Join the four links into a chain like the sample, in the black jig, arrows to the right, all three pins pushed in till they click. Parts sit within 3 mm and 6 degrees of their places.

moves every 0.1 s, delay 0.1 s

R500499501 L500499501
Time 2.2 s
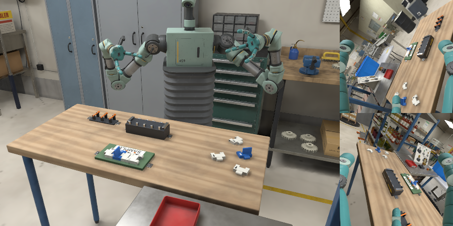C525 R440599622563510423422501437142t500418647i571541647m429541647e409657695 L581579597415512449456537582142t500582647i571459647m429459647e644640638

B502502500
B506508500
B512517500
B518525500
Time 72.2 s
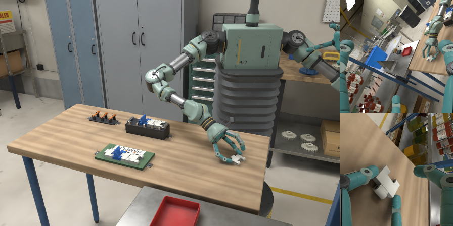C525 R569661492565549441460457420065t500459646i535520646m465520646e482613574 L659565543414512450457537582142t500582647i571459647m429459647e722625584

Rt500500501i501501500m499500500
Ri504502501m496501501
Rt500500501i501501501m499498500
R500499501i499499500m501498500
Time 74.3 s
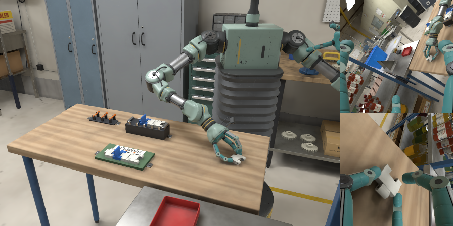C525 R569662492564549441460457419045t500463646i516509642m470520646e482613574 L659565543414512450457537582142t500582647i571459647m429459647e722625584

R490482516517502517500
R485481522524504522500
R480482527529505527500
R477485531533505530500
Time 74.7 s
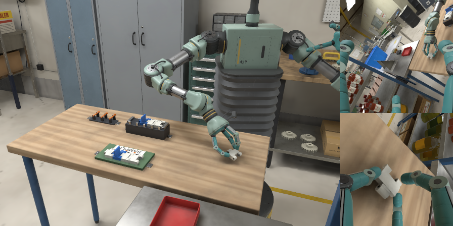C525 R566657495554567449465463414044t500463646i515508641m470520646e481603570 L659565543414512450457537582142t500582647i571459647m429459647e722625584

R475490533535505531500
R475493533536505531500m511482494
R474497533536505531500
R474500533536505530500
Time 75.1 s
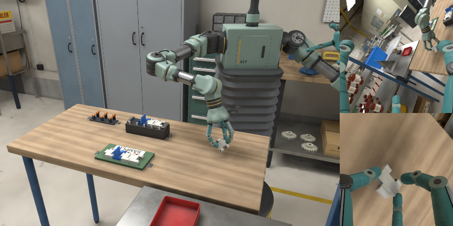C525 R556655506523594476469484406044t500463646i515508641m470520646e486587560 L659565543414512450457537582142t500582647i571459647m429459647e722625584

R474503533535505528500
R474506532534505527500
R476509530532505524500
R478511527529504522500
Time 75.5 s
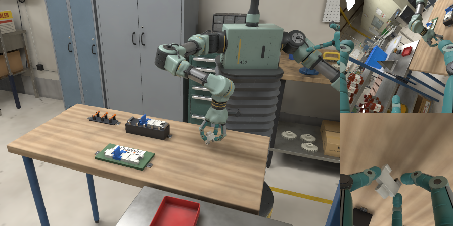C525 R545657518486597518464512407044t500463646i515508641m470520646e502577547 L659565543414512450457537582142t500582647i571459647m429459647e722625584

R483511522524504517500
R487510516517503513500
R492508511510502507500m510481494
R495505506505500504500
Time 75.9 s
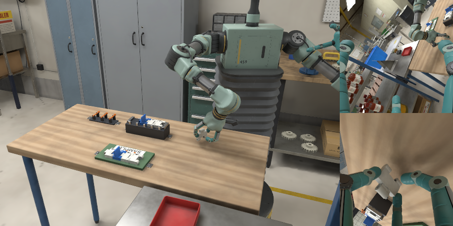C525 R539660525470586541457526414044t500463646i515508641m470520646e510578543 L659565543414512450457537582142t500582647i571459647m429459647e722625584

R497503504
R499501502501500501500
hold
hold
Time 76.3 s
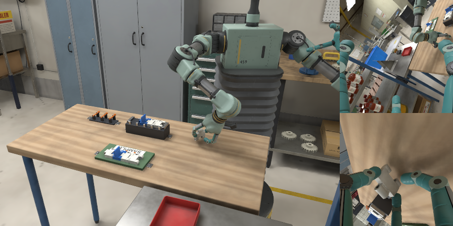C525 R538662526467583545455528415044t500463646i515508641m469519646e512579542 L659565543414512450457537582142t500582647i571459647m429459647e722625584

hold
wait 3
R498499501
hold
hold
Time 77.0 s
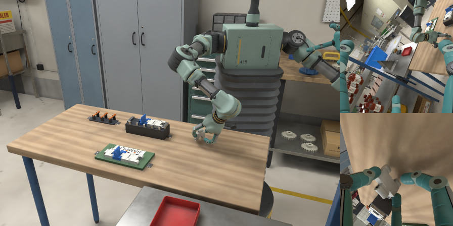C525 R538662526467583545455528415044t500463646i515508641m469519646e512579542 L659565543414512450457537582142t500582647i571459647m429459647e722625584

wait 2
R500500502
R500502502
R500503501
R500504500
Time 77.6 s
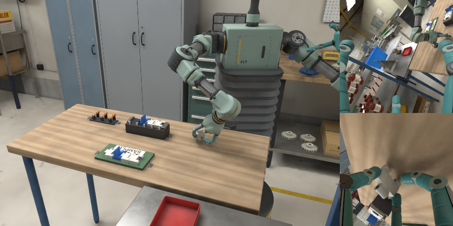C525 R538662526467583545455528415044t500463646i515508641m469519646e512579542 L659565543414512450457537582142t500582647i571459647m429459647e722625584

R500503499
R501502498499500499500
R502501497497500498500
R503500497495500496500
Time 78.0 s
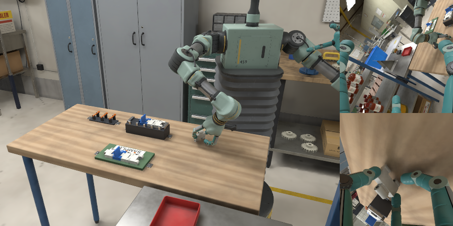C525 R539664525467583544455528415045t500462646i515508641m468518646e513580542 L659565543414512450457537582142t500582647i571459647m429459647e722625584

R502500497493500495500
R502499497491500494500
R502499497489500493500t501514497m514484494
R502498497488500491500
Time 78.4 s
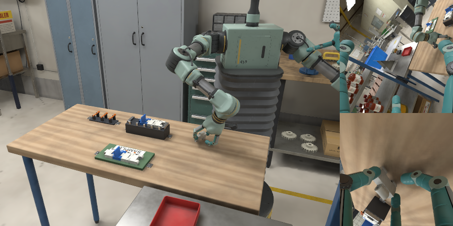C525 R540664524472588538457524413045t500462646i515508641m467517646e510580543 L659565543414512450457537582142t500582647i571459647m429459647e722625584

R501498498487500491500
R501497499488500491500
R500498500491500494500
hold
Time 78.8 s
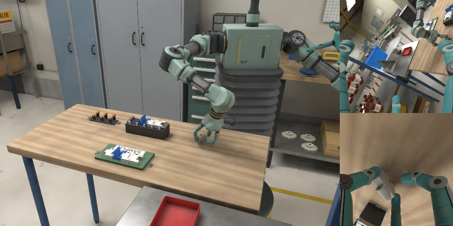C525 R541663522481595526459517410045t500462647i515508641m468517646e502580547 L659565543414512450457537582142t500582647i571459647m429459647e722625584

hold
hold
hold
R500500501496500497500t501512497i501501501m513486495
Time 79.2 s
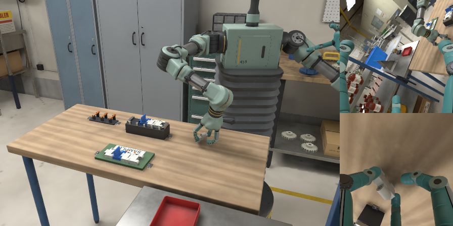C525 R541663522482596524459515410044t500463647i515508641m468517646e500580549 L659565543414512450457537582142t500582647i571459647m429459647e722625584

R500501500493500495500t500509498m510491497
R501501500491500494500t500503499m503496499
R501501500490500493500t500499500i500500499m499500500
R501500499490500493500t500498500i501500499m497500500
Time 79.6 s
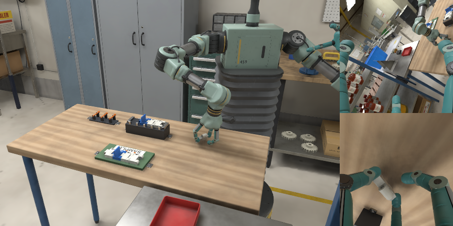C525 R541664522487598517460511409045t500462647i516509642m468518646e496581551 L659565543414512450457537582142t500582647i571459647m429459647e722625584

R500499499490500493500t500499500i500500499m499499500
R500499500491500493500t500499500i502501500m499500500
R500499501492500494500t500496500i504502501m496501500
R500499501494500496500t500491500i518510504m492505500
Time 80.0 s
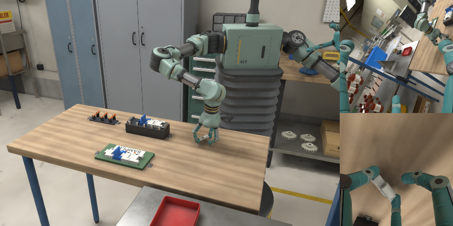C525 R542664521496600506461504408051t500459647i517510641m465519646e489583556 L659565543414512450457537582142t500582647i571459647m429459647e722625584

Ri519511505m492505500
Rt500498500i516510504m498502500
Rt500502500i509506502
hold
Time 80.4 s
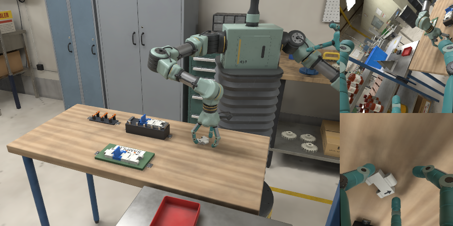C525 R542664520498600503461502408073t500453647i536521647m460523646e488583557 L659565543414512450457537582142t500582647i571459647m429459647e722625584

R500499501499500499500t500499500i504503500m499501500
R500497502495500497500t500499500i503502500m499501500
R499494502490500493500
R499492503486500490500
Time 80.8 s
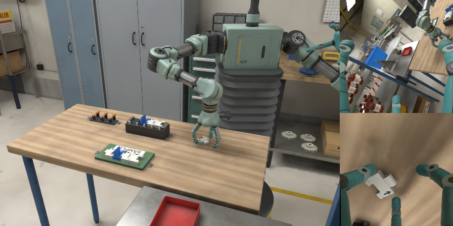C525 R542664520500600500461500408076t500453647i539523647m460523646e487583558 L659565543414512450457537582142t500582647i571459647m429459647e722625584

R499490503483500488500i501500500
R499491503482500488500
R499491502484500489500
R499494502489500492500
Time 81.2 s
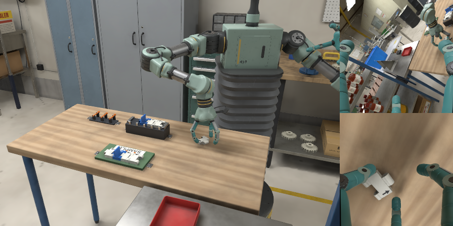C525 R542661520515597480460487409077t500453647i540523647m460523646e477586570 L659565543414512450457537582142t500582647i571459647m429459647e722625584

hold
hold
R501498500
hold
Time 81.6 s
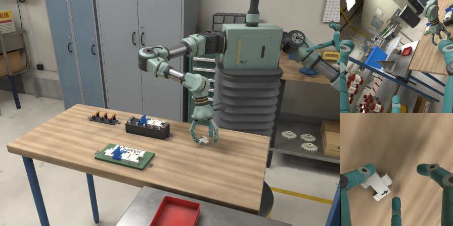C525 R542660520519595475460485410077t500453647i540523647m460523646e475587573 L659565543414512450457537582142t500582647i571459647m429459647e722625584

hold
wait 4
R499499504500499500500
R497499507
R496500510
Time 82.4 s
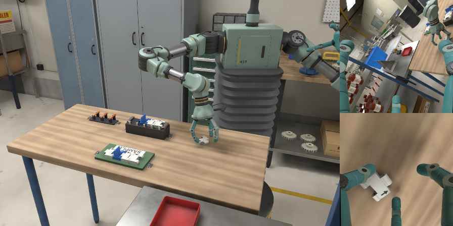C525 R543660520519595475460485410077t500453647i540523647m460523646e474587573 L659565543414512450457537582142t500582647i571459647m429459647e722625583

R495502511t500501500i499500500m501500500
R496504509t500505499i494497499m506497499
R498505505t500503500i497498500m503498500
R500507502t500503500i496498500m504498500
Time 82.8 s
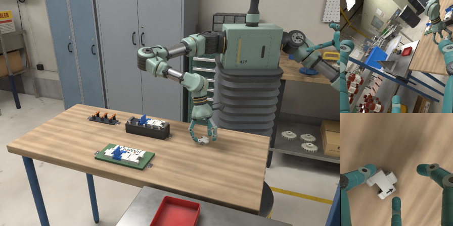C525 R541661523519595476460485409074t500455647i539523646m461523646e473587575 L659565543414512450457537582142t500582647i571459647m429459647e722625584

R500507501t500507499i491495499m509495499
R500506501t500502500i498499500m502499500
R500503501t500507499i492495499m508495499
Rt500498501i504502501m496502501
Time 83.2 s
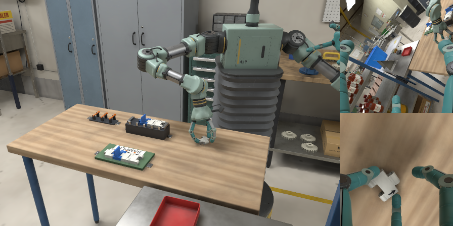C525 R541663523519595476460485409060t500461646i532519646m468519646e473588575 L659565543414512450457537582142t500582647i571459647m429459647e722625584

hold
Rt500500501i500500501m499499500
R500500501t500502500i498498500
Rt500507498i490494497m509495498
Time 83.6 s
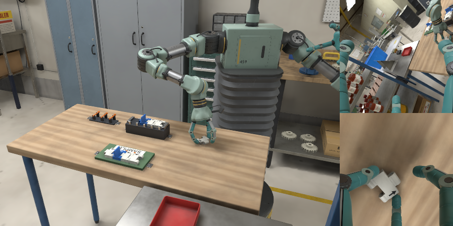C525 R541664523519595476460485409064t500459647i534520647m465520646e473588575 L659565543414512450457537582142t500582647i571459647m429459647e722625584

Rt500512497i485491495m515491496
Rt500513497i485492495m516490496
Rt500513497m514488496
Rt500515496i493496498m514485495
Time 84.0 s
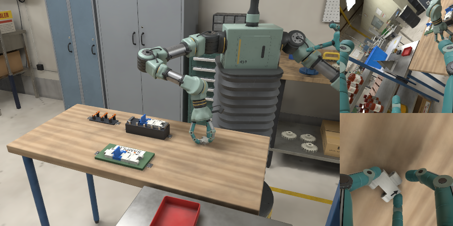C525 R541664523519595476460485409048t500463646i520511643m471521646e473588575 L659565543414512450457537582142t500582647i571459647m429459647e722625583

Rt500515496m512483495
Rm511483495
Rt500513497i501501501m509483496
Rt500510498i504502502m506484497
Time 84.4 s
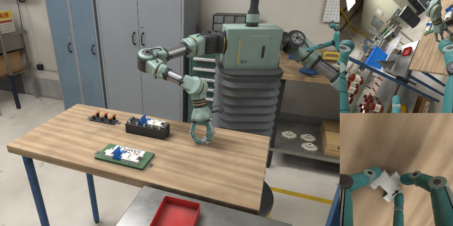C525 R541664523519595476460485409042t500464646i514508641m473522646e473588575 L659565543414512450457537582142t500582647i571459647m429459647e722625583

Rt500508498i506504502m504485497
Rt500507499i507504503m503488498
R500497501t500511497i501501501m508486496
R499493501t500515496i495497498m514484494
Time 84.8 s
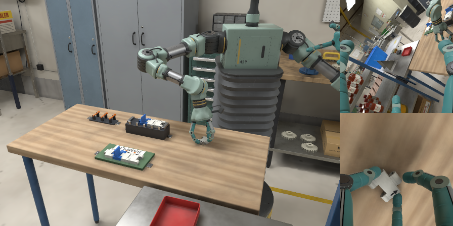C525 R541664523519595476460485409048t500462647i519511643m469519647e473588575 L659565543414512450457537582142t500582647i571459647m429459647e722625584

R495486503500505500500t500516496i493496497
R488480506500511501500m515484493
R478475510500520501500m515483493
R468473515500530502500
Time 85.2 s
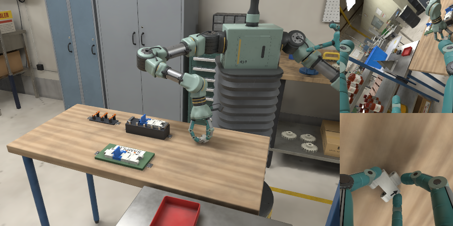C525 R539661524518595475456485411043t500464647i514508641m470520647e472587577 L659565543414512450457537582142t500582647i571459647m429459647e722625583

R460473518500538502500
R455474521501543502500m513481493
R451476522501546501500
R449477522501548500500
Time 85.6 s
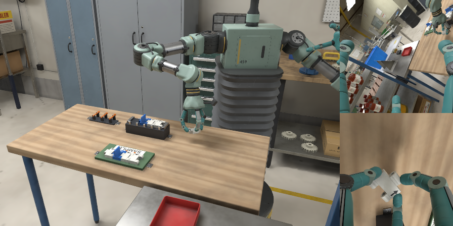C525 R525651529503596471422484439042t500463647i513508641m470520646e465582588 L659565543414512450457537582142t500582647i571459647m429459647e722625584

R448479522501548499500
R448480522500548498500
R447481523499548497500
R447481523498548496500
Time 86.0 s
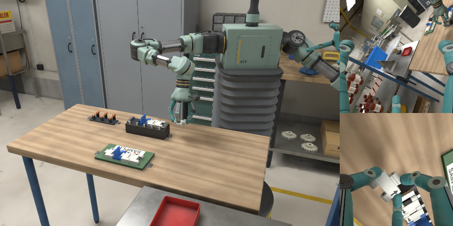C525 R509646535491596473403486482042t500463647i513508641m470520646e462581597 L659565543414512450457537582142t500582647i571459647m429459647e722625584

R447482523498548497500
R447483522498548498500
R448484522499548499500
R448485521500548500500m512481494
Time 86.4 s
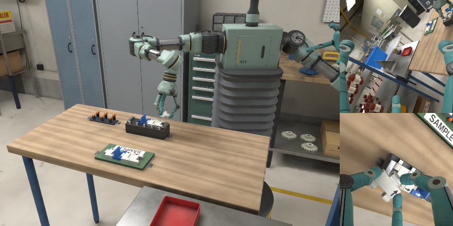C525 R491640541481596479407490536042t500463647i513508641m470520646e459579609 L659565543414512450457537582142t500582647i571459647m429459647e722625584

R449486521501548500500
R449487521502548501500
R451490520503546501500
R455495518503543501500
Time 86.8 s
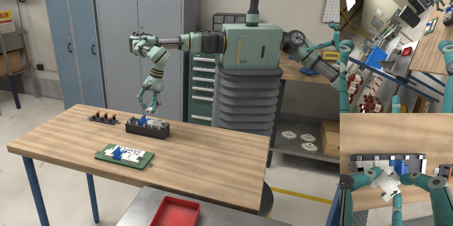C525 R473636548474596492440490579043t500463647i513508641m470520646e458578616 L659565543414512450457537582142t500582647i571459647m429459647e722625583

R462503516503536501500
R471513513502528501500
R481520509501518501500
R490525505501510501500
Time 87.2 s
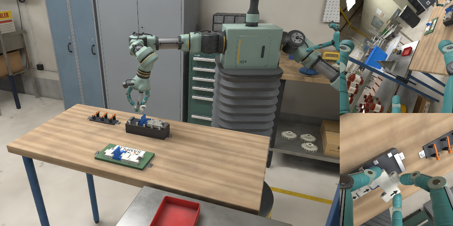C525 R459636553473596507479487597043t500463647i513508641m470520646e458578617 L659565543414512450457537582142t500582647i571459647m429459647e722625583

R497524502
R500520501
R501513501
hold
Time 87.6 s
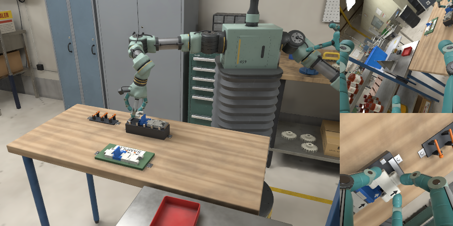C525 R457645553473596511488486598043t500463647i513508641m470520646e458579616 L659565543414512450457537582142t500582647i571459647m429459647e722625583

hold
hold
Rt501514496m512480494
hold
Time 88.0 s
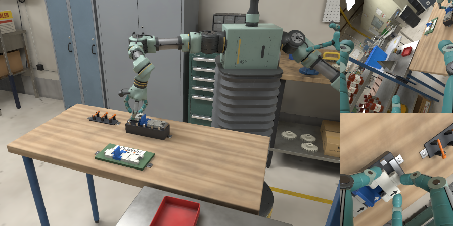C525 R457646553473596511488486598043t500463647i513508641m470520646e458579616 L659565543414512450457537582142t500582647i571459647m429459647e722625583

hold
hold
R501500501
R501501501500500499500
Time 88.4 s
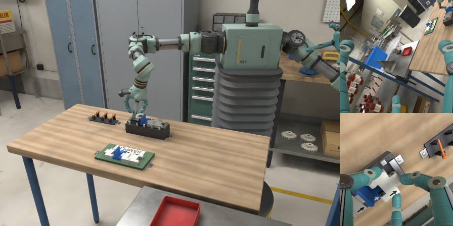C525 R457646553473596510488486598043t500463647i513508641m468519647e458579616 L659565543414512450457537582142t500582647i571459647m429459647e722625583

R501503501
R501504501
R501503501
R501502501
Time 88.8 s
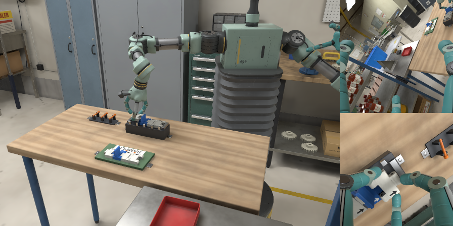C525 R457648553474596511488486598043t500463647i513508641m468519647e458579616 L659565543414512450457537582142t500582647i571459647m429459647e722625583

R501501500
hold
R501501500
R501503501
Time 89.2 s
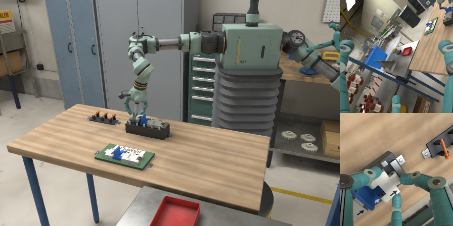C525 R457649553474596511488486598043t500463647i513508641m468519647e458580615 L659565543414512450457537582142t500582647i571459647m429459647e722625583

R501505501
R501506500
R501498501
R502496500
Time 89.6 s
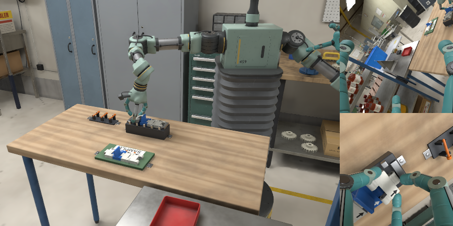C525 R456650553474596511488486598043t500463647i513508641m469519647e458580615 L659565543414512450457537582142t500582647i571459647m429459647e722625583

hold
hold
hold
hold
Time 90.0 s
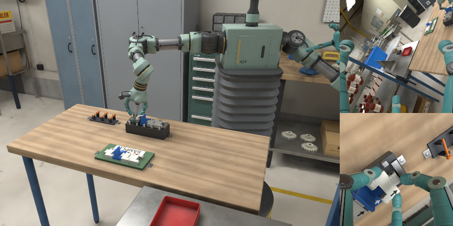C525 R457649553474596511488486598043t500463647i513508641m469519647e458580615 L659565543414512450457537582142t500582647i571459647m429459647e722625583

hold
R501498501500499500500
R501497501
hold
R501498502
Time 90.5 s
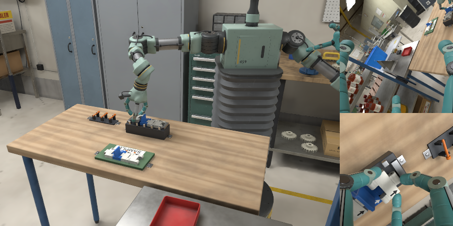C525 R457649553474596511487486598043t500463647i513508641m469519647e458580615 L659565543414512450457537582142t500582647i571459647m429459647e722625583

R501500502
R501501502
R501502502501500500500
R500502501
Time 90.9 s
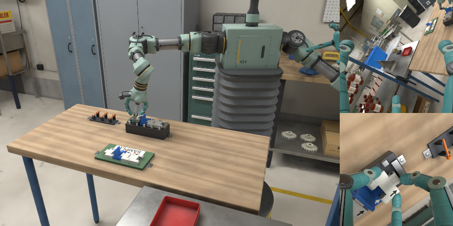C525 R457649553474596511487486598043t500463647i513508641m468519647e458580615 L659565543414512450457537582142t500582647i571459647m429459647e722625583

R500503500
R500503499
R501503499
R501502500
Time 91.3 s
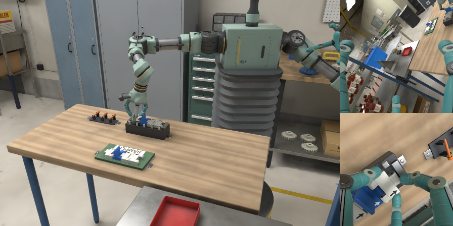C525 R457651553474596511487485598043t500463647i513508641m468519647e458580614 L659565543414512450457537582142t500582647i571459647m429459647e722625583

hold
hold
hold
Rt500508498m510491497
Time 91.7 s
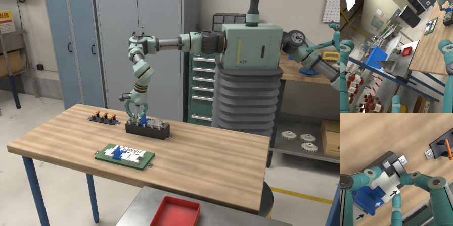C525 R457651553474596511487485598043t500463647i513508641m468519647e458580614 L659565543414512450457537582142t500582647i571459647m429459647e722625583

R500499501t500501500m502498500
Rt500499500i501501500m499500500
Rt500498500i503501500m497500500
Rt500497500i504502501m496500500
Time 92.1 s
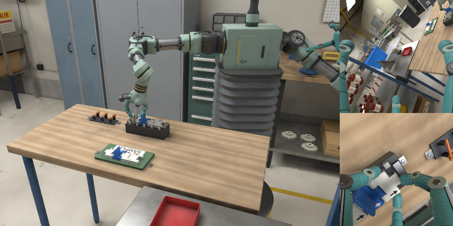C525 R457651553474596511487485598046t500462647i514508641m468521647e458580614 L659565543414512450457537582142t500582647i571459647m429459647e722625583

Rt500494500i509505502m494502500
R501498501t500493500i517510504m493502500
Rt500497500i517510504m497501500
Rt500501500i514508503m500500499
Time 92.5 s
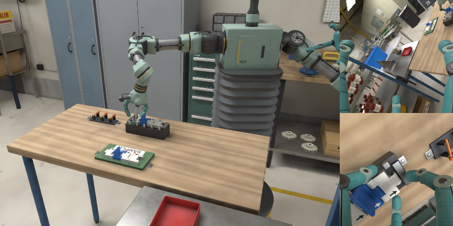C525 R457651553474596511487485598066t500455647i529516645m461522647e458580614 L659565543414512450457537582142t500582647i571459647m429459647e722625583

hold
R501498501m501499500
Ri502501501
hold
R501498501i501501500
hold
